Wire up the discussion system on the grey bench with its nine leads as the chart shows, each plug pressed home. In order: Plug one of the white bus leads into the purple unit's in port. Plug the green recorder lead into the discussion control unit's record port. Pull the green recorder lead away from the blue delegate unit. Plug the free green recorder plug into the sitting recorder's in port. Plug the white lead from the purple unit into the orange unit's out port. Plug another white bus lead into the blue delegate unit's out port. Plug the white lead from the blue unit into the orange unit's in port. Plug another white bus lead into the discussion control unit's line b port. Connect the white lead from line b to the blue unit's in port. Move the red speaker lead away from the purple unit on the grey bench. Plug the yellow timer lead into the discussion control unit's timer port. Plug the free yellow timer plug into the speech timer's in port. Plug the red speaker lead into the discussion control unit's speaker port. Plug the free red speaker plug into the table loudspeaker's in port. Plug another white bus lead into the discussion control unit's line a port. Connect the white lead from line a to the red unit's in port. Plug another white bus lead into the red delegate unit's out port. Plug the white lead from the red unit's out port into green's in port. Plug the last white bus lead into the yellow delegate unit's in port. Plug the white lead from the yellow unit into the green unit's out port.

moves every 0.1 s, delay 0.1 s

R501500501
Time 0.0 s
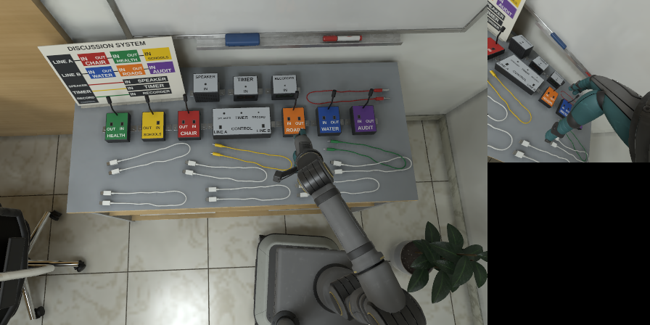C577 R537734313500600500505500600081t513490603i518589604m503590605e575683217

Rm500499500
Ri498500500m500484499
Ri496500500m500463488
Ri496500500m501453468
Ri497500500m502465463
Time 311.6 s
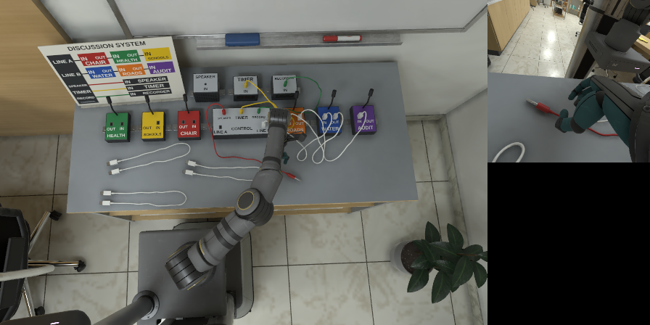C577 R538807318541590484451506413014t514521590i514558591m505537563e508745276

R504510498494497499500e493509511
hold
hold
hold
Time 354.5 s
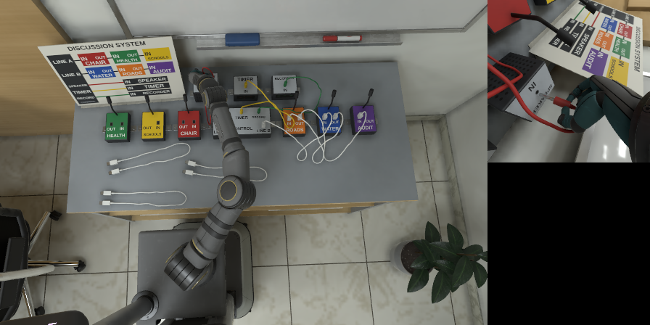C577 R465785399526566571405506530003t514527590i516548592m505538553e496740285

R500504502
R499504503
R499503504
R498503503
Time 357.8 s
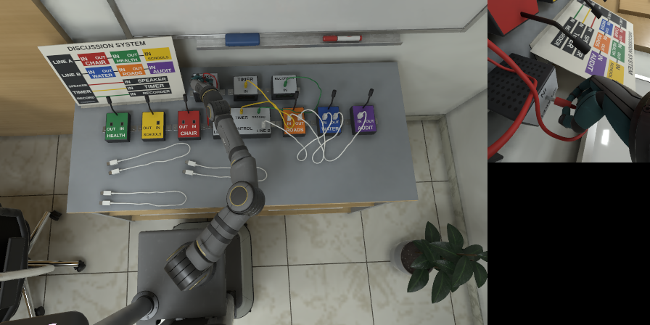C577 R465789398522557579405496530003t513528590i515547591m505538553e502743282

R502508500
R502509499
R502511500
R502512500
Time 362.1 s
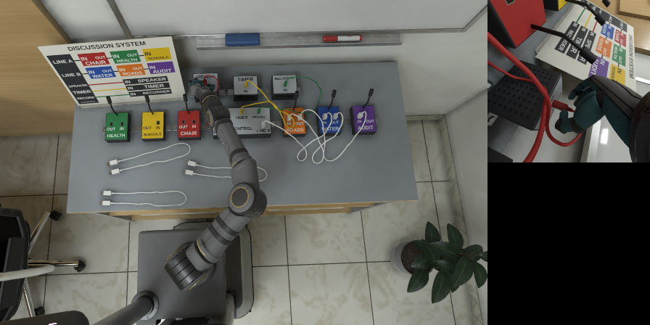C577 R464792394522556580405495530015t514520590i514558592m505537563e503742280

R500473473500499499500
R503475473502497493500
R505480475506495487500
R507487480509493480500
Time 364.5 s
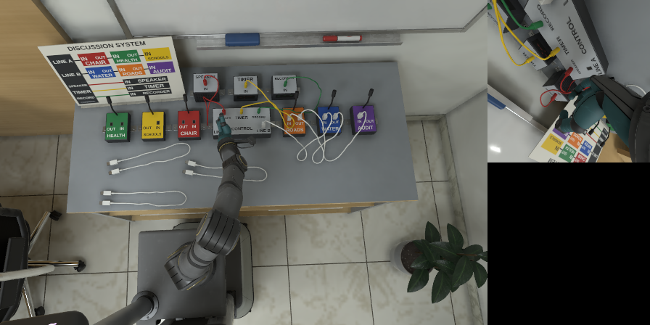C577 R481779359469478593490598520015t514520590i514558592m505537563e486706258

R513503485509486473500
R512504485508486473500
R512504485508486474500
R512504485508485474500
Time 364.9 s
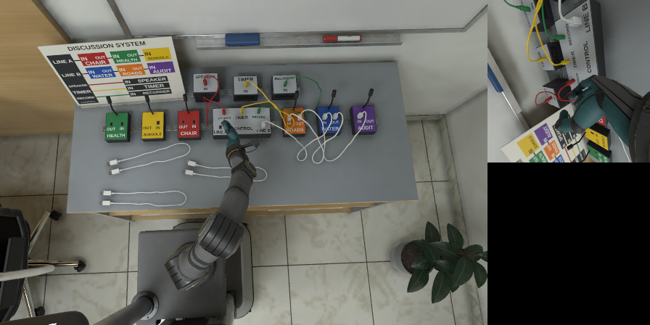C577 R485781353447482583518593531015t514520590i514558592m505537563e487706256

R512504485508485474500
R511504485508484473500
R511504485508484474500
R511504485508484474500
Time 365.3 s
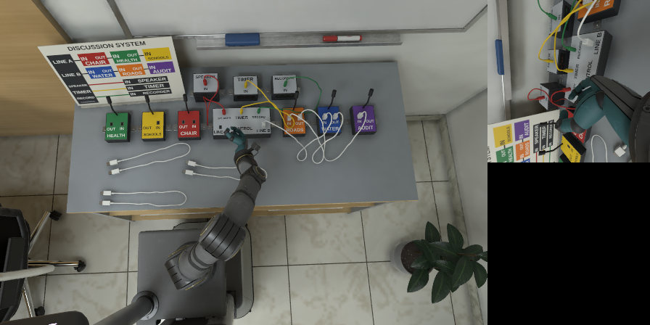C577 R488783347429495570539580545015t514520590i514558592m505537563e488706255

R511504484508484474500
R511505484508483474500
R510505484508483475500
R510506484508483475500
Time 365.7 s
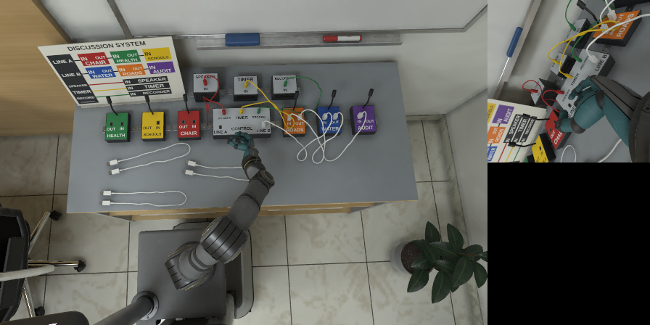C577 R491785341418513555551561561015t514520590i514558592m505537563e489706254

R510505483509483475500
R510506483509482475500
R510506483508481476500
R509507483508481476500
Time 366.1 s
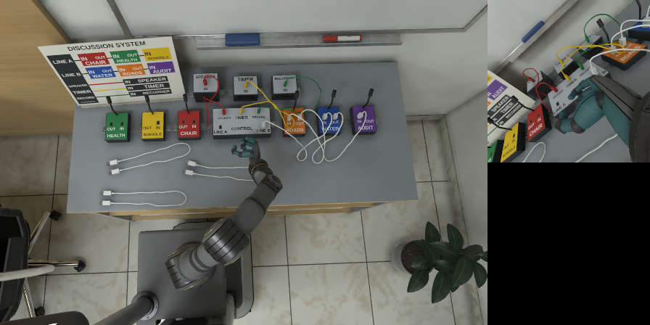C577 R495787334415533540551537578015t514520590i514558592m505537563e490706253

R509507482509481476500
R508509481509481477500
R508509482509481478500
R507509484508484481500
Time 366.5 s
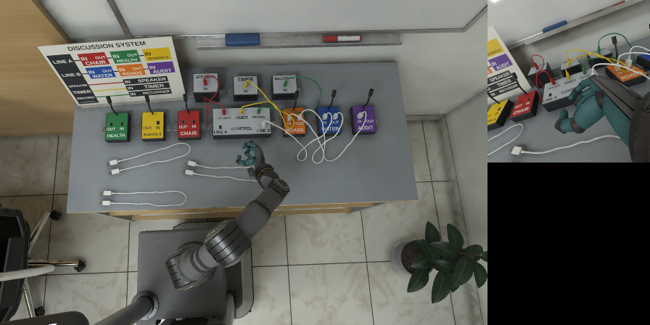C577 R498791327420554526539515591015t514520590i514558592m505537563e492706252

R505508488507487484500
R503506492505491490500
R501504496503494494500
R501502498501497497500
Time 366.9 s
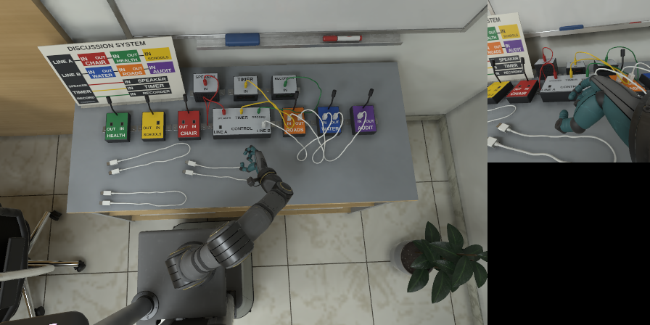C577 R500794323427565519526501597015t514520590i514558592m505537563e493707251

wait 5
R500500501
hold
hold
Rt500500501i499501502
Rt501495507i499507508
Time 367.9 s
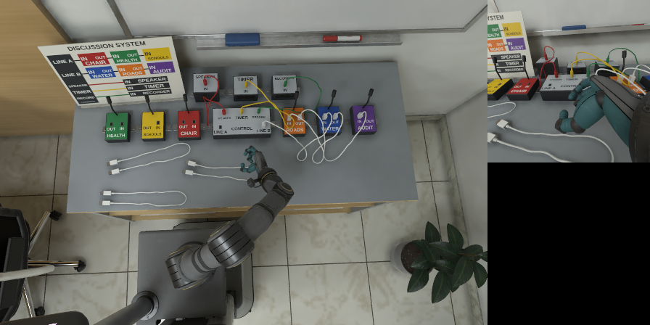C577 R500794323428567518525500597015t514520590i514558592m505537563e493707251

Rt500484513i498519513
Rt502476512i499524510
Rt499476506i500519504
Ri501511499
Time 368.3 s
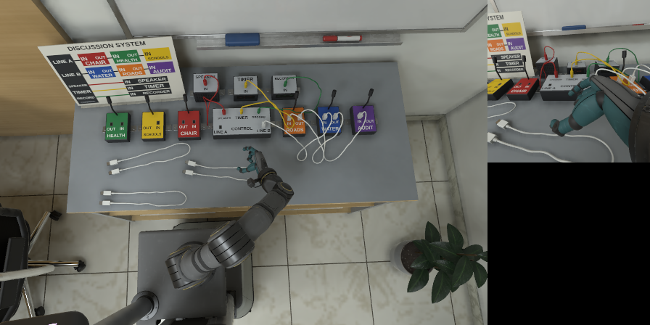C577 R500794323428567518525500597046t515501604i512582605m505537563e493707251

Rt498493499
Rt499497499
Ri500503499
hold
B500504500
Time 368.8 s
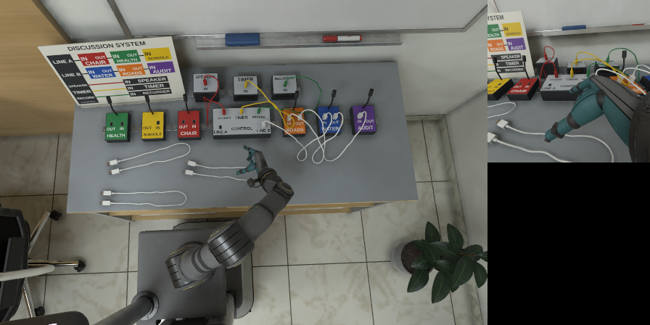C577 R500794323428567518525500597059t513490603i513586605m505537563e493707251

B500515500
B501531499
R497499501 B502546498
B502555498
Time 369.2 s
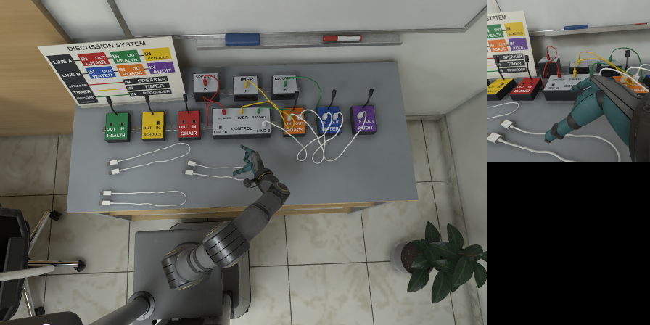C577 R495794322427566518525500597061t513489603i513589604m505537563e487707251

B502557499
B502553499
B502543499
B501529499
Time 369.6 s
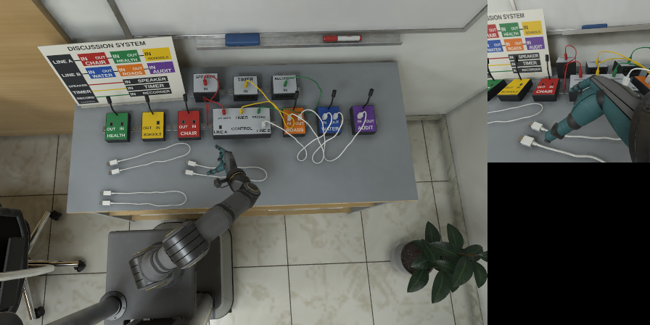C577 R472794322428567518525500597061t513489603i513589604m505537563e465707251

hold
hold
hold
hold
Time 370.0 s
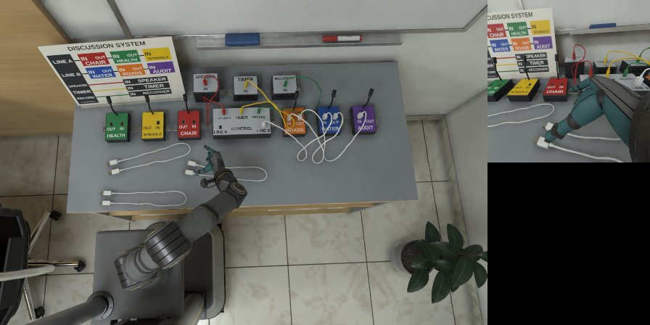C577 R465794322428567519525500597061t513489603i513589604m505537563e458707250

hold
hold
R501501500t500503501i500499500
R503506499t500511501i500494501
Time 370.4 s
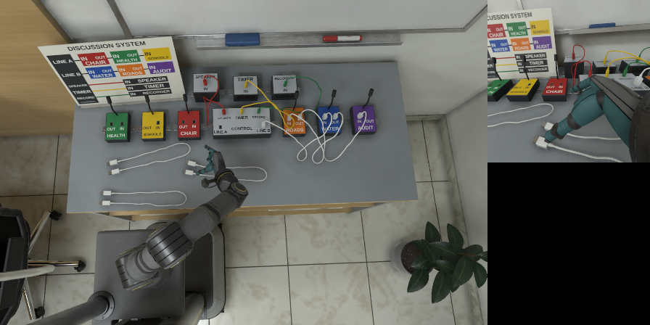C577 R465794322428567519525500597061t513489603i513589604m505537563e458707250

R505513498t500516501i500489501
R504524498t500513500i500489500
R501532499t500511500
R497532500t500512500i500492499
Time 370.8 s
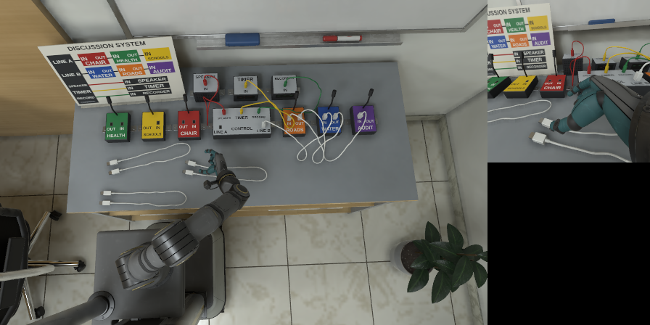C577 R467800321428567519525500597038t513505604i513575606m505537563e461709251

R495527501t500513500i500489500
R496518501t500511500i500488500
R497511501t500501500i500497500
R499505501t501514497i502485497m500500498
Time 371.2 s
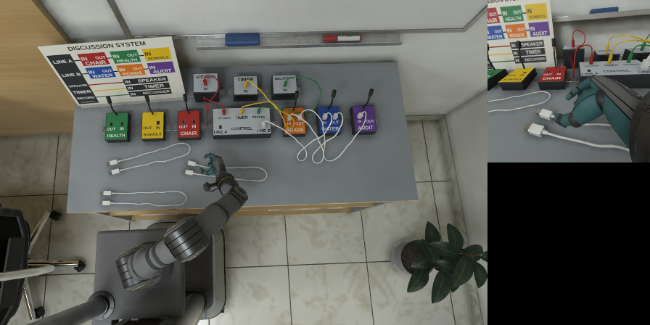C577 R466809321428567519525500597019t513518605i513563605m505537563e467714254

Rt500501500i500496500m500500499
Rt500509498i500490498
Rt501520493i502480493m500500498
Rt499497501i499503501m500500501
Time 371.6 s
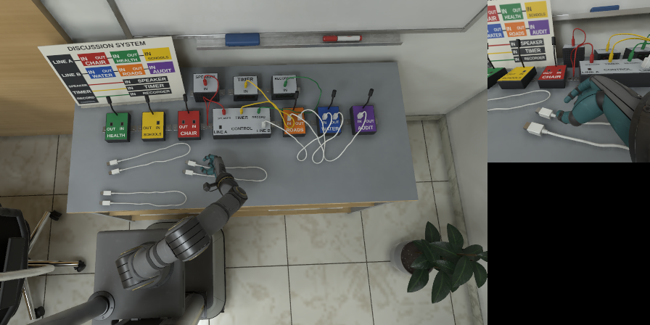C577 R465809322428567519525500597007t513525603i513553604m505537562e467715254

R499500500
R494504502
R488509503t500494501
R482515505500500499500
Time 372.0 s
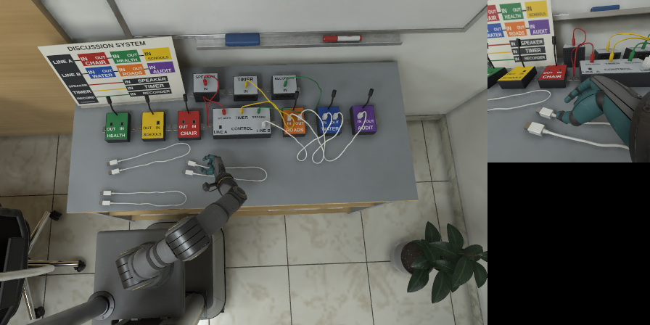C577 R464810322428567519525500597013t512522605i513558605m506537562e467715254

R478518505
R479518505
R483515504
R490511503
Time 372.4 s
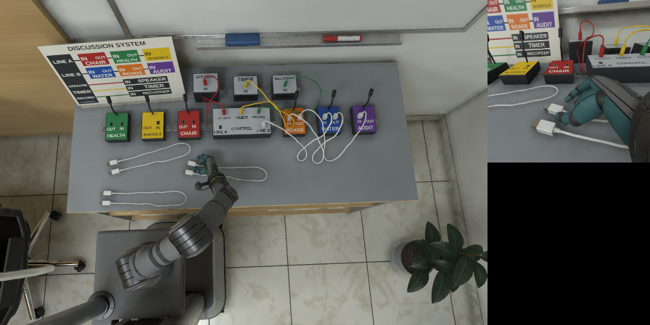C577 R457816323428567519525500597015t513521605i513558606m506537562e469717256

R494507502
hold
hold
hold
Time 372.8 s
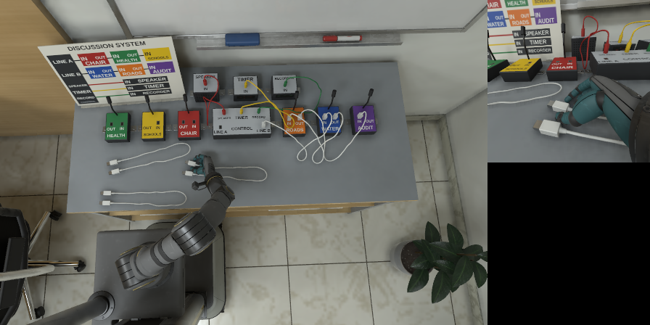C577 R455818324428567519525500597015t513521605i513558606m506537562e470719257

Rt500503500i500496500
Rt500506500i500494500
Ri500494500
Rt500505500i501494500
Rt500504500i501493500
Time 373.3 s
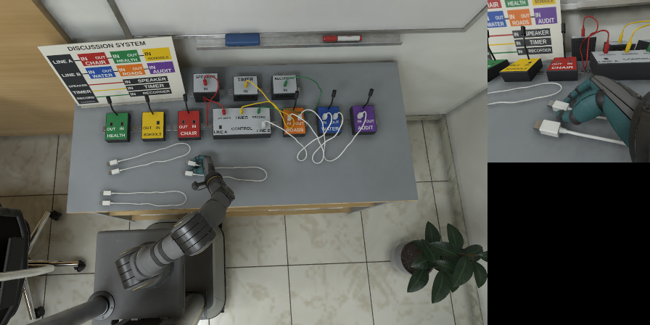C577 R455818324428567519525500597008t513525605i513554606m506537562e470719257

Rt499501499i500497499
Rt500505498i501494497m500500499
Rt500510497i501490496m500500497
Ri501492497
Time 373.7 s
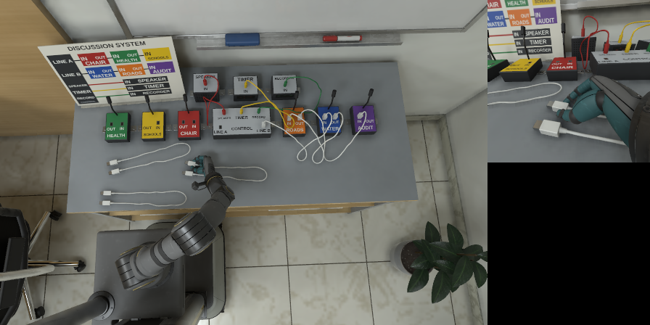C577 R455818324428567519525500597006t513526604i513551605m506537562e470719257

Rt500506499i500496499m500500497
Rm500500497
Ri501495499
Rm500500497
hold
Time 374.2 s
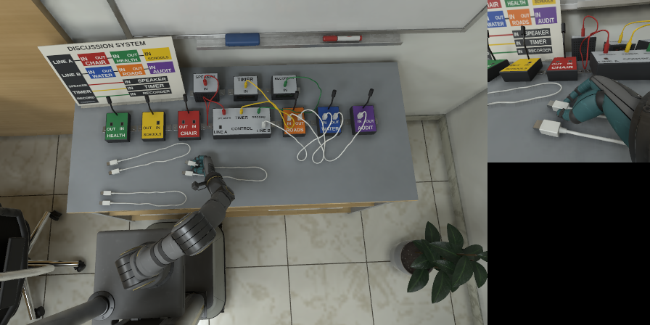C577 R455818324428567519525500597005t513527605i513551605m506537558e470719257

R500498501
R501489502
R502479504500500498500
R503470506501499489500
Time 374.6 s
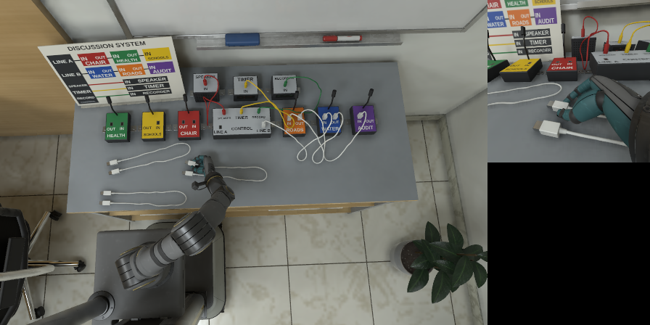C577 R455818324428567519525500597005t513526605i513551606m506537556e469719257

R504467509501498479500
R505467511502498471500
R505468513501498469500
R506469515501498468500
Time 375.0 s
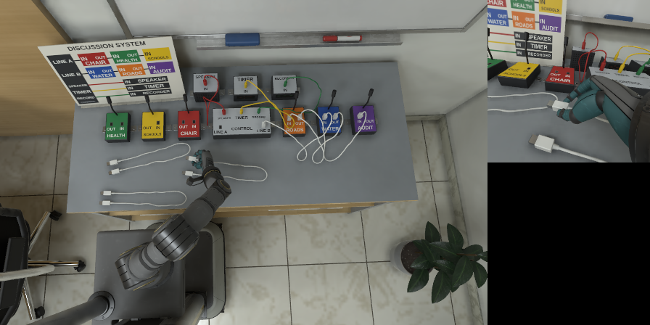C577 R457807327443580519523494597005t513527605i513551606m506537556e459708254

R508470517500498469500
R509472519499499469500
R511474521498499469500
R512476524497500468500
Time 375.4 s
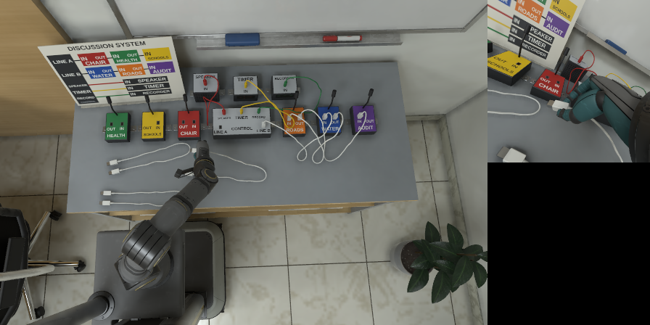C577 R461798332476595518517485597005t513527605i513551606m506537556e445701250

R513479525496500469500
R512484522496500475500t502507498i501493498
R509491517496500481500t502508498i501492498m500500499e489500510
R508494513497500486500t501507498i500494498m500501498e482501515
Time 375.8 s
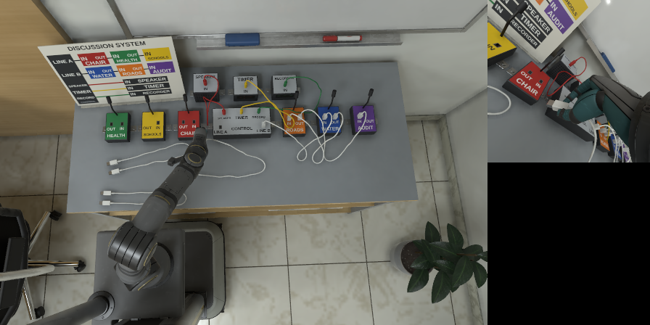C577 R466790340512598515511484598005t513527605i513551606m506537556e439699250

R506495513497500487500t500505498i500495498m500500499e476501518
R507494514497499487500t500506498e474503519
R511497520495499482500i501494498e474507525
R515500526493499475500e477512532
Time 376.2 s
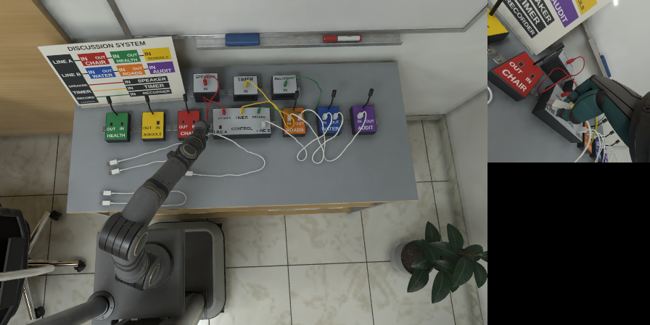C577 R469789344528595511508486599005t514527604i513551605m506537554e433700256

R517508530491498471500t500507498i501493498e481518539
R516514529491498470500t500508498i501492498m500500499
R512520523492498475500t500510497i501491497
R508522516493498481500t501511497i502489497m500501499
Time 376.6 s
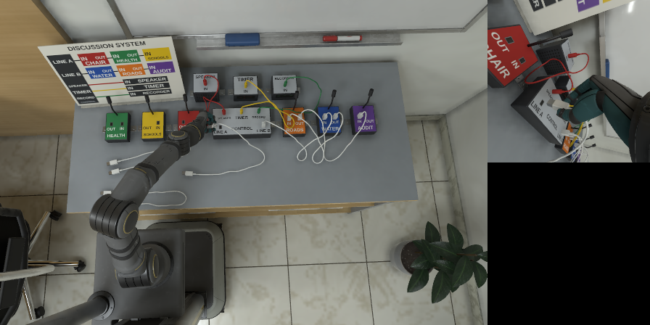C577 R476791353555583503503494600005t514527604i513551605m506537554e425705268

R504519509t501512496i502488496m500501499
R502514504498499495500t500510497i501490497
Rt500506498i501494498
R500503500t500504499i501495499m500499501
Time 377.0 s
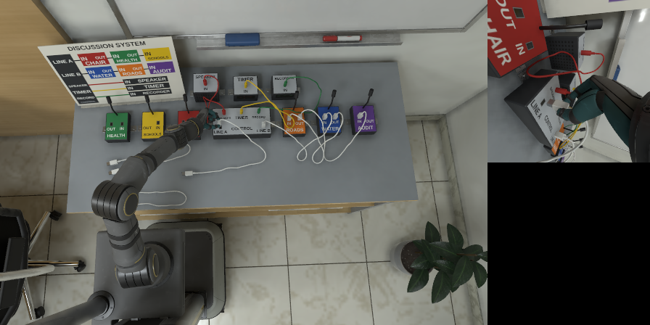C577 R478797357569573499501500600005t514527604i513551605m506538553e423711276

hold
Rt500505499m500499502
hold
hold
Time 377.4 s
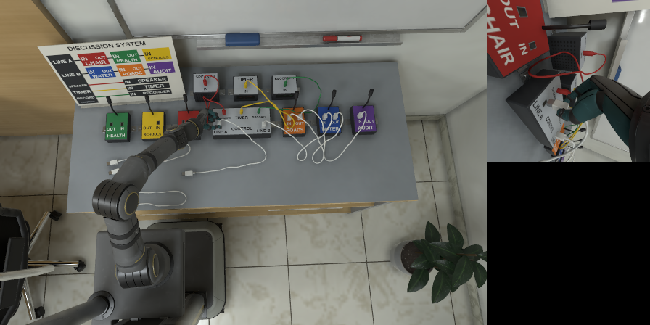C577 R478798357569572500501500600005t514526604i513551606m506537554e424711276

R501500500
hold
R501501499500500498500
R500502499501499495500
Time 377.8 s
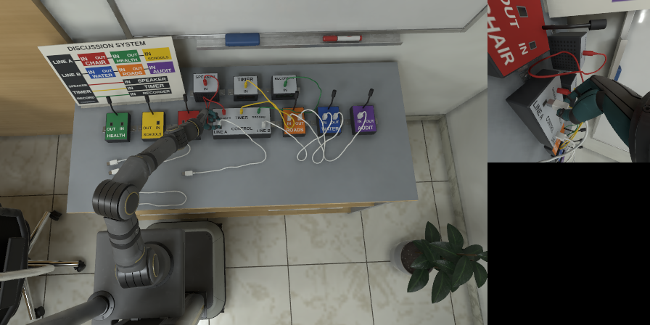C577 R478798357569572500501500600005t514526604i513551606m506537555e424711276

R499504498501498492500
R499504499501497491500
R499504499501498492500
R500504500
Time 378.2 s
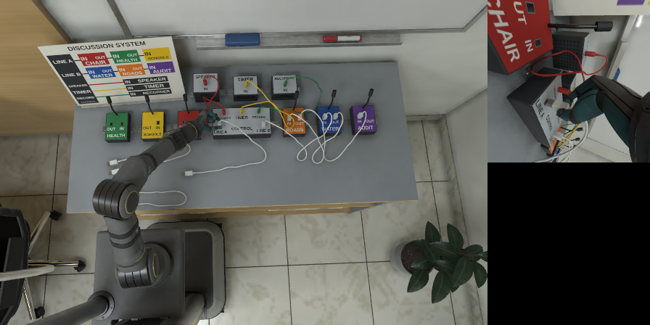C577 R478799357574567502499499600005t514526604i513551606m506537555e423712277

R501503500
R502502501
R502501501
hold
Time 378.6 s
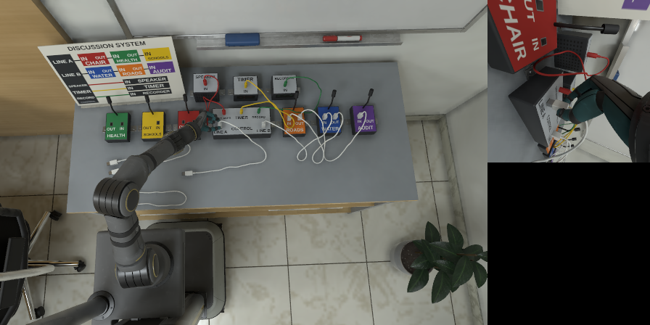C577 R478800357577564503498498600005t514526604i513551606m506537555e423713278

R501502501
R501503501
R501504500
hold
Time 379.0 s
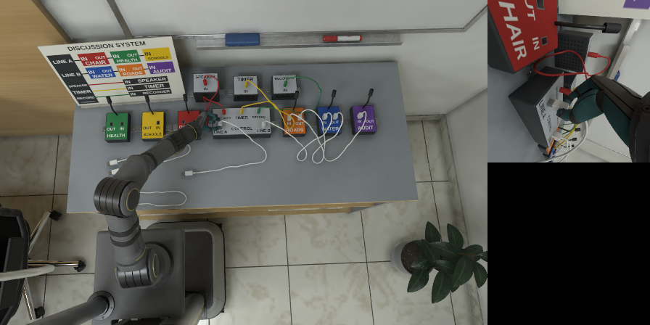C577 R478800357577564503498498600005t513527604i513551606m506537555e423713279

Ri501494498
R500501500t501507498i501493497
Rt501508498i501491497m500501499
Rt501510497m500501498
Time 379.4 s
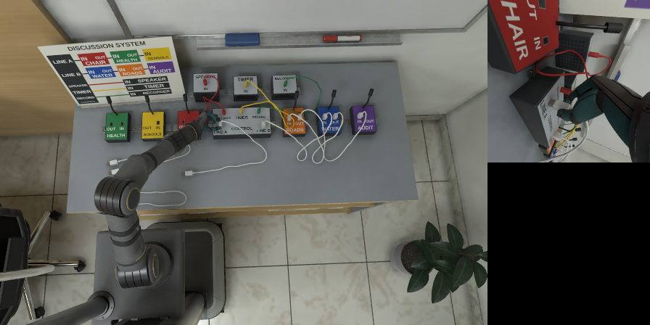C577 R479801357577564503498498600005t513527604i513551605m506537555e424713279

R500501500t502512496i502489496
R500503500i502488496
R500505500
R500506500500501500500
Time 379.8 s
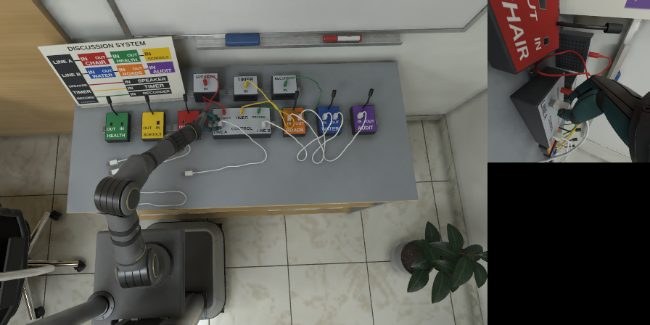C577 R478801357577564503498498600004t512527604i513551605m506538553e424714279

R500506500
hold
hold
hold
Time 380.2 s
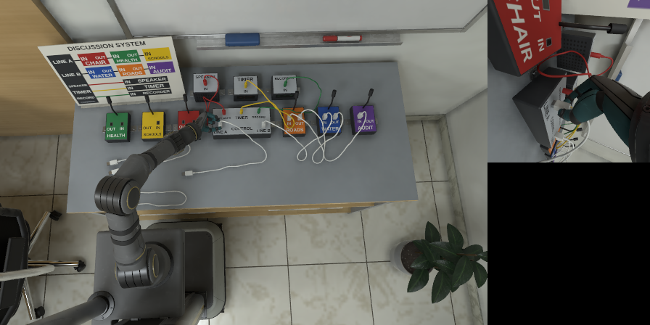C577 R478802357577564502499498600004t512528604i513551605m506538553e423714280

R501502500499500504500t505520492i504479491
R501500500500500510500t506530485i506470483
R502499500500500517500t506532483i507468481
R503498500500500520500
